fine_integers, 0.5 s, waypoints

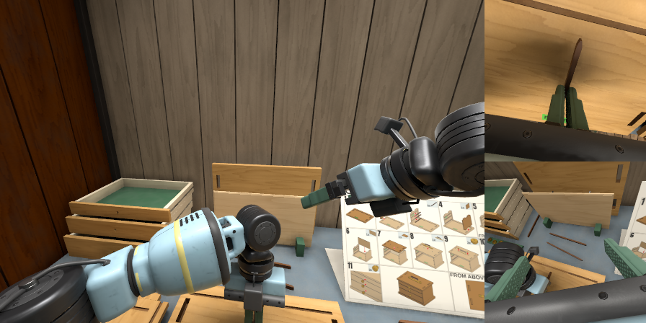R 530 -205 316, 71 28 -65, 27 -95 -12, 110. L 472 -47 68, -25 5 -97, -23 -97 1, 5. Base. Head -4 17. Camera 216 -7 493, 95 -7 -29, -7 -100 0
52998,-20461,31551,-26479,-2968,-11870,11000,47164,-4739,6774,-30772,3587,4011,488,0,0,0,-716,2963

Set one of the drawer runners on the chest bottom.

52973,-20418,31577,-26471,-2975,-11877,11000,47193,-4718,4955,-30779,3567,3994,0,-7,-15,-1,-710,2961
